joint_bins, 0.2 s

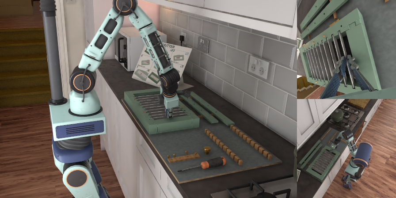R joints 14 25 -8 129 59 42 -69, 432 0 62, 21 48 -85, -1 -87 -49, 10. Torso joints 423. Base. Camera -135 -1335 712, 30 88 -36, 95 -32 1

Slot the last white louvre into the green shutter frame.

128 126 127 128 125 130 131 38 128 128 128 128
